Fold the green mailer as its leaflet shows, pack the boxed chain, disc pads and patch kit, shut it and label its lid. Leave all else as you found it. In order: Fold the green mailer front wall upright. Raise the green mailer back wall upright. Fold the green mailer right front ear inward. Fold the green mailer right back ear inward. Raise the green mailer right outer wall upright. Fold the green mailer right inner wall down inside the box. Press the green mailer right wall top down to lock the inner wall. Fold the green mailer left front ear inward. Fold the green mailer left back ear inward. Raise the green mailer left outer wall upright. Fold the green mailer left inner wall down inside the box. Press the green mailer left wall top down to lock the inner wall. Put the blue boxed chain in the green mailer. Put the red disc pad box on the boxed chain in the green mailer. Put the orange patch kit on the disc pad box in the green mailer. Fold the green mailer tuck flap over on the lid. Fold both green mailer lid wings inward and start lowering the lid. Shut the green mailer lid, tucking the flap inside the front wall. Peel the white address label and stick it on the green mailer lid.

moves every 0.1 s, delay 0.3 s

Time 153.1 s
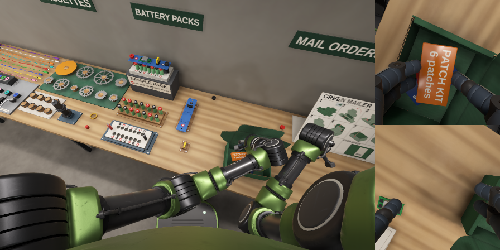C560 R630685305506598482405500468089t500446645i512553647m488553647e560660245 L566694315484599498488500599038t500524646i512473647m488466646e498643264 E500560

R526499488 L501499499
R541499481 L512498498500501501500
R551499477 L524497497500503502500
R551499478 L533496496500504502500
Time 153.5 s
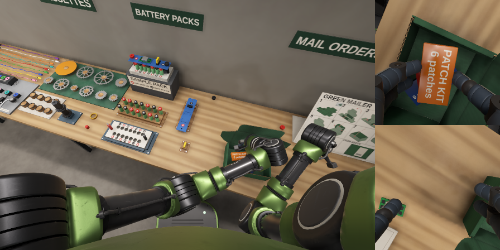C560 R633685304506598482405500468089t500446645i512553647m488553647e560660245 L566695315484599498488500599041t500525646i512473647m488462646e497643264 E500560

R543499481 L534500495500503502500
R526499488 L524513496500502501500
R511498494 L511528498t500493498
L501539498t500492498i500510498m500501500
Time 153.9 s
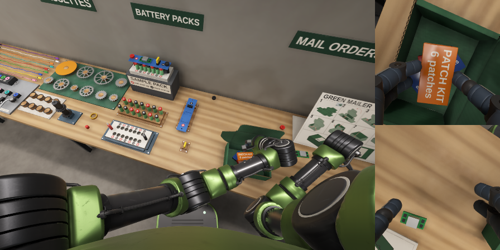C560 R650685297505598482405499468089t500446645i512553647m488553647e566660250 L574694314482598498491500600041t500525646i512473647m488462646e504638265 E500560

L497540499t500491497i500511497m500502500
L498530499t500491497i500512497m500503500
L498519499t500490497i500514496m500504500
L500508499t500490497i500515496
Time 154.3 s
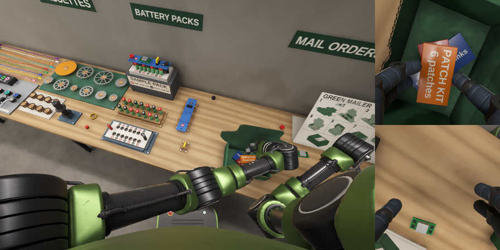C560 R654685295506598482405500468089t500446645i512553647m488553647e569659251 L579704314481598498492500600040t500525646i512473647m488462646e511630266 E500560

Lt500493498i500512497m500499500
Lt500496499i500510498m500496500
Lt500495499i500511497m500497500
Lt500493498i500512497m500499500
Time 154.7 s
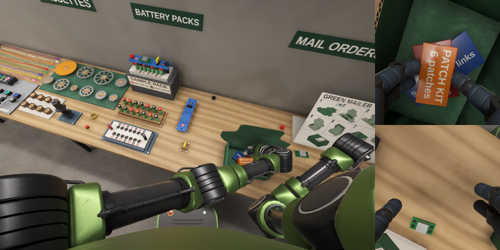C560 R655685295506598482405500468089t500446645i512553647m488553647e569659251 L579711314481598498492500600038t500524645i512473647m488465646e514627268 E500560

Lt500494499i500510498
Lt500495499m500499500
hold
Lt500497499i500505499
Lt500499500i500501500m500501500
Lt500501500i500499500m500499500
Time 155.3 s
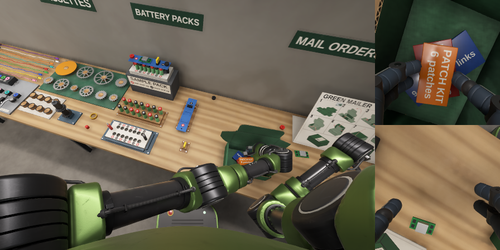C560 R655685295506598482405500468089t500446645i512553647m488553647e569659251 L579711314481598498492500600040t500525646i512473647m488462646e515627268 E500560

Lt500503500i500497500m500497500
Lt500504500i500496500m500495500
Li500497500m500498500
Lt500506500i500497500m500502500
Lm500505500
L498495499m500506500
L498489499m500506501
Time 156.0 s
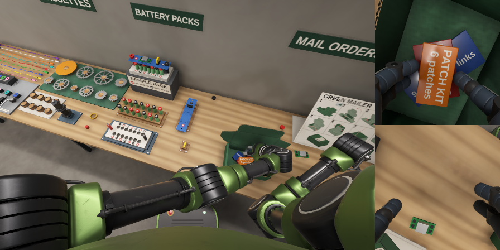C560 R655685295506598482405500468089t500446645i512553647m488553647e569659251 L579711314481598498492500600048t500529646i512469647m488459646e515627268 E500560

L499477499
L499464499m500503500
L499456499
L498457498
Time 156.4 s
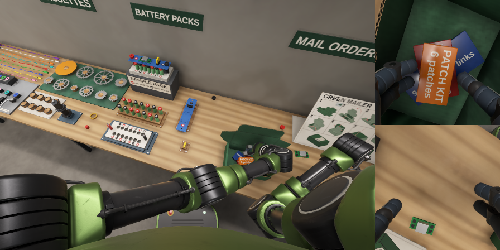C560 R655685295506598482405500468089t500446645i512553647m488553647e569659251 L579710314481598498493500600050t500533646i512467647m488465647e514628267 E500560

L498466498
L499481498
L499492499
hold
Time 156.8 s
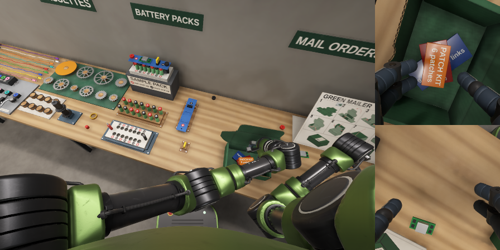C560 R655685295506598482405500468089t500446645i512553647m488553647e569659251 L579696314482598499492500600049t500534646i512467647m488468647e510632266 E500560

hold
hold
B498498500
B492493499
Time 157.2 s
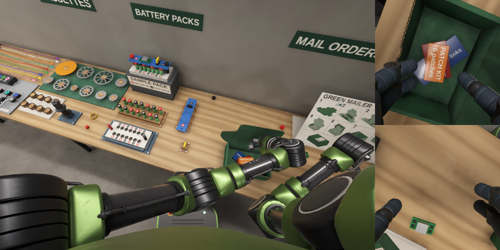C560 R655685295506598482405500468089t500446645i512553647m488553647e569659251 L579692314481598498492500600049t500534646i512467647m488468647e510633266 E500560

B482486497
R501500496 B473479496
B465472495
B459467494
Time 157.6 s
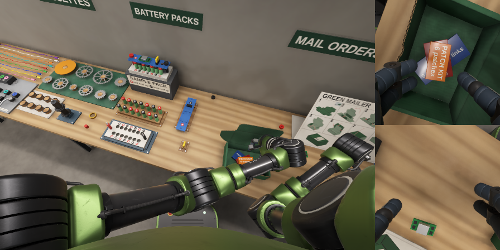C561 R655684294506598481405500468089t500446645i512553647m488553647e570659250 L579692313481598498492501600049t500534646i512467647m488468647e510632265 E500560

B453463493
L499500500 B450461492
B449460492
B450461492
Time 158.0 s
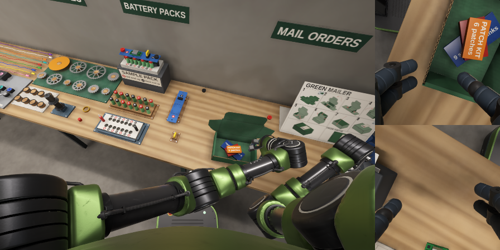C560 R655685294506598482405500468089t500446645i512553647m488553647e567659253 L579692313481598499493500600049t500534646i512467647m488468647e508632268 E500560

B452462493
B456465493
B461469494
B468475495
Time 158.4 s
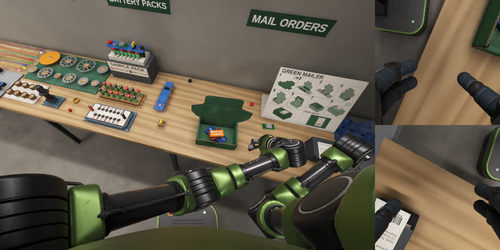C560 R654685295506598482405500468089t500446645i512553647m488553647e566659254 L578692314481598498492500600049t500534646i512467647m488468647e507633269 E500560

B476481497
B485488498
hold
hold
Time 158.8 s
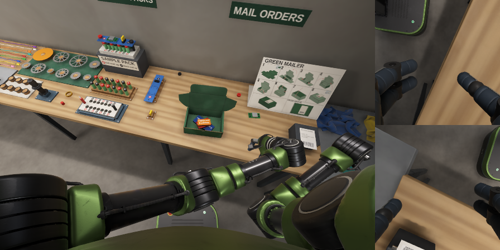C560 R654685296506598482405500468089t500446645i512553647m488553647e566659254 L578692315481598499492500600049t500534646i512467647m488468647e507633269 E500560

hold
hold
hold
hold
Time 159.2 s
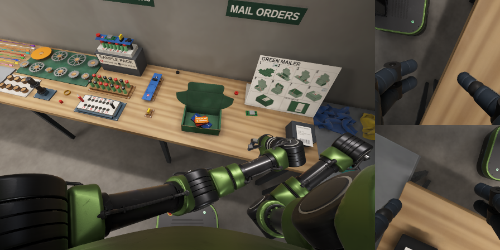C560 R654685295506598482405500468089t500446645i512553647m488553647e568659251 L578692314481598499492500600049t500534646i512467647m488468647e509633266 E500560

hold
hold
hold
hold
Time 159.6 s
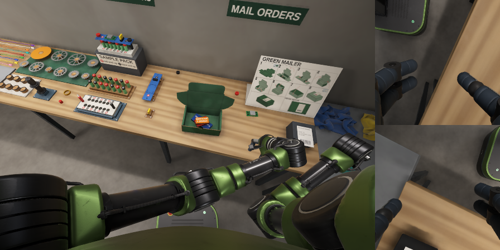C560 R655685295506598482405500468089t500446645i512553647m488553647e569659251 L579692314481598498492500600049t500534646i512467647m488468647e510632266 E500560

hold
hold
R490498508503504505500t500505500i500496500m500497500 L489498507498490496500t500495500i500505500m500504500
R479498519507509510500t500513500i500488500m500489500 L476497517494478492500t500494500i500506500m500505500
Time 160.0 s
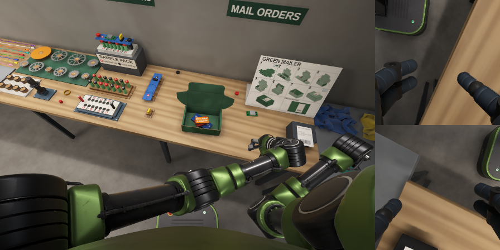C560 R655685295506598482405500468089t500446645i512553647m488553647e569659251 L579692314481598498492500600049t500534646i512467647m488468647e510633266 E500560

R465495534511515517500t500513500i500488500m500489500 L457496531490461485500m500505500
R454494544513520523500t500512500i500488500m500489500 L443495539486449480500t500495500i500505500m500505500
R448492550514523526500t500511500i500488500m500488500 L434493543485443477500t500496499i500503499m500502500
R447493550513524528500t500505500i500494500m500489500 L432492543484443476500t500489496i500509497m500508498
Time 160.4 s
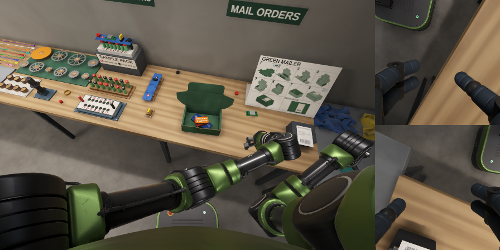C560 R650685300497599487403494475075t500454645i512546647m488547647e569659253 L574691318488599492476505597041t500529646i512472647m488471647e507634268 E500560

R448494548513524528500t500505500i500495500m500495500 L432493541484445474500t500497499i500503499m500502499
R448495547513524529500t500501500i500499500 L432495541485447471500t500493498i500506499m500506499
R448495547512524529500t500508499i500494499m500495499 L433495541486448469500t500505502i500497501m500499501
R447495548511524529500t500502500i500497500m500498500 L433494541486450468500i500497501m500498501
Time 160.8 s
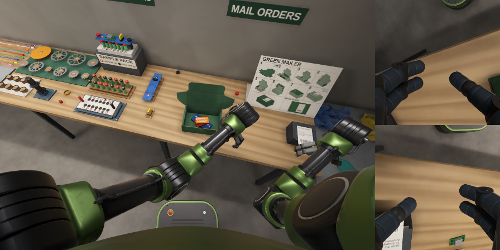C560 R631683317466594508406466498052t500465645i512535647m488534647e575657257 L552689332529593479426536557027t500521644i512478645m488477646e489644275 E500560

R446495548509525529500t500506499i500495499m500494499 L434492540485453468500
R445494547507525530500t500498500i500500501m500501500 L434489538484455470500
R445493546504524530500m500501500 L434487536483458472500
R445492546501523531500t500497501 L434486534480460475500
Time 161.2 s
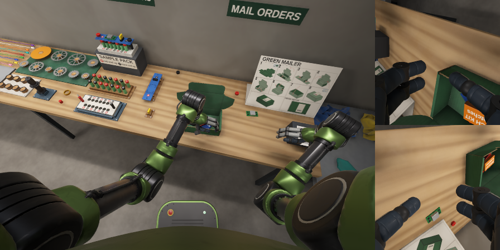C560 R612681335442574533426435517044t500470645i512531646m488531647e576657260 L529687347570571497429570498030t500524645i512477646m488477646e467652275 E500560

R445491548497521531500 L435486535476462477500
R446491549494519531500 L436487538472463479500
R447490551490517531500 L441491547466463480500
R448490552487515531500 L449495555460462481500
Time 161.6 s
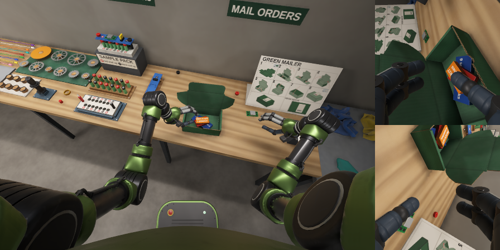C560 R592678352432549554462413531045t500468645i512531647m488531646e573657261 L506682361585546526470583452032t500525645i512476646m488476646e453655271 E500560

R448488555483513531500 L462499561454461481500
R449488554481511531500 L474502560452462483500
R457488546482509527500 L485503549457468486500
R467491533485506521500 L491502534467476490500
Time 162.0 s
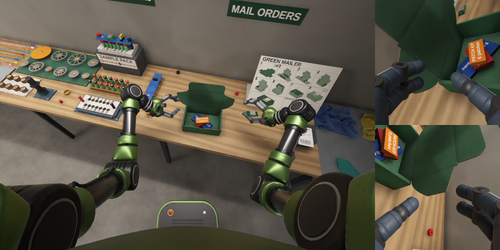C560 R573674371429531563504412547046t500468646i512531647m488531646e573656268 L486679379578541546519555419032t500525645i512476646m488476646e446652279 E500560

R481493518491504512500 L496500517480486494500
hold
R498498500
hold
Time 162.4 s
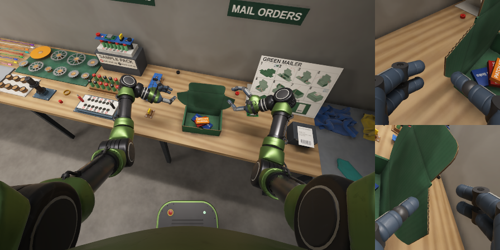C561 R559670386427523565534430563046t500468646i512531647m488531647e574651279 L480681396568553550556506417032t500525645i512476646m488476646e442642295 E500560

L500500499
R497500500500500501500
R484500503499500501500
R471499505499500502500
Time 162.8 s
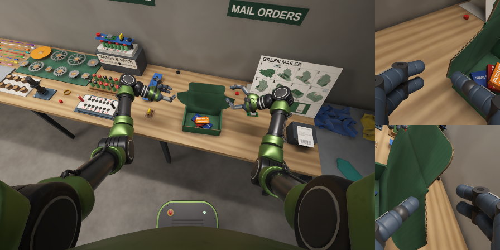C560 R557670387428523565536432564046t500468646i512531647m488531647e574650281 L480680397567554550559501419032t500525645i512476646m488476646e442641298 E500560

R464498508502499499500
R467497508506498495500
R478496505515496487500
R489496500523494481500
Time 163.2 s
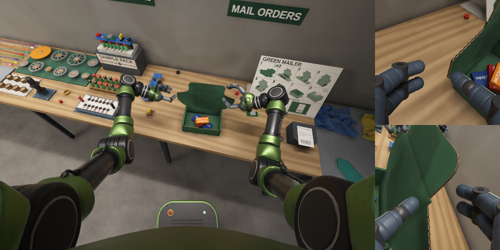C561 R551670389427522565537433565046t500468646i512531647m488531647e572651281 L480681397567555550559502419032t500525645i512476646m488476646e441641297 E500560

R496495492528493477500
R499495485530493477500
R499498481530494478500
R500500481530495478500i500500499
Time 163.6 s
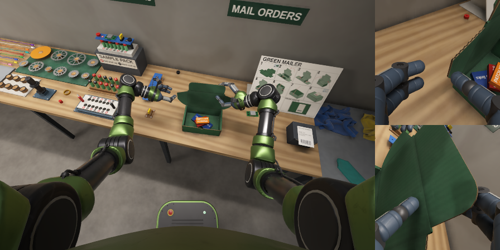C561 R544669390427521565521417551046t500468646i512531647m488531647e568652280 L480681397567554550559502419032t500525645i512476646m488476646e442641297 E500560

R500501482530496478500i500499499
R501503482530496478500
R502506484530496477500
R503508486530496476500t500502499i500497499
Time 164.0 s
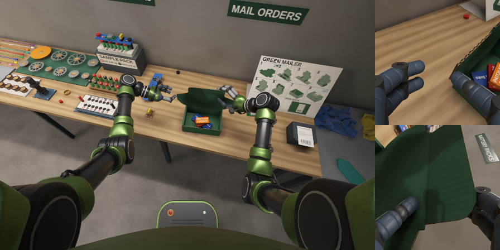C560 R544668385427516567494402517048t500467646i512533647m488531647e565656269 L480681397567554550559502419032t500525645i512476646m488476646e442641298 E500560

R503510487530496475500
R503513489530496475500
R503523493526497477500i500494499
R503535498520498482500t500499501
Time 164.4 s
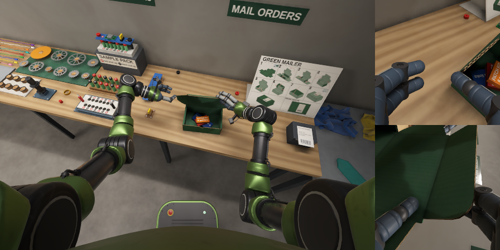C560 R544670380427512568467408481047t500468645i512534647m488531647e562659256 L480681397567554550559502419032t500526646i512476646m488476646e442641298 E500560

R501541504506500494500t500498501i500492500
R499538508494502506500i500490499
R500525507490502510500t500499500i500489499
R503513500492501507500i500489499
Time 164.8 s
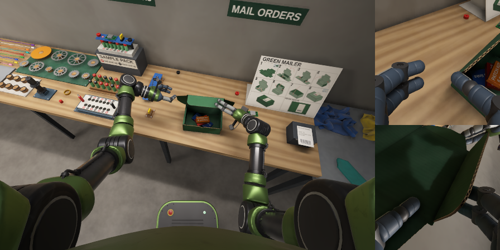C560 R545679378427510568447429454047t500469645i512536647m488531647e560660248 L480681398567554550559502419032t500526646i512476646m488476646e442641299 E500560

R514502486m500497500
R525496474499500500500m500496500
R531494468i500499500
R530495470499500501500i500504500
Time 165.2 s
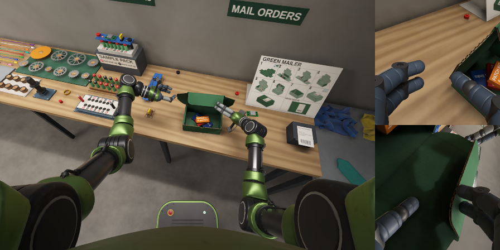C560 R546687379428510568453421461046t500468645i512530647m488533647e560660250 L480681397567555550559502419032t500525646i512476646m488476646e442641298 E500560

R522495481494502506500i500506500m500499499
R513495495488505513500
R511495504478511523500m500501500
R513494508469517531500
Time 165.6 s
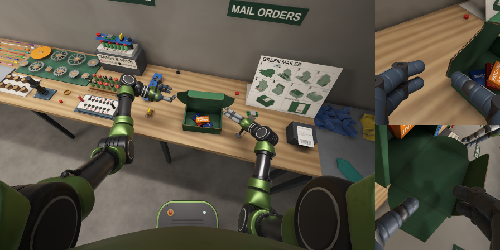C560 R556685369428511568453420462044t500468645i512527646m488530647e559660244 L480681397567554550559502419032t500525646i512476646m488476646e442641298 E500560

R516493509462521537500
R516493508458523539500
R516492508456522539500
R516491507456521539500i500500501
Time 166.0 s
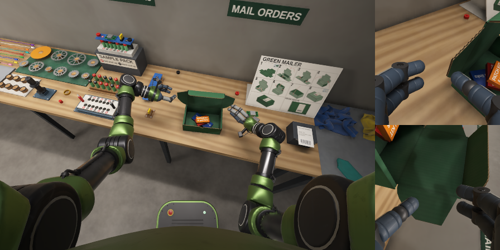C560 R561683371435511576476403494046t500468645i512531646m488531647e560660246 L480681397567554550559502419032t500525646i512476646m488476646e442641298 E500560

R517492509455520538500
R517494512455520538500
R514497519454520538500
R510499523455520537500 L500499499
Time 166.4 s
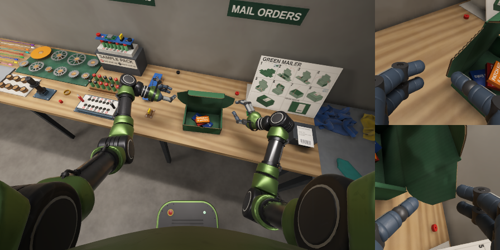C560 R567681374449527582528415545046t500468645i512531647m488531647e565659256 L480681397567554550559502419032t500525646i512476646m488476646e442641298 E500560

R506500522462517532500
R503500517471513524500
R500500509483508515500
hold
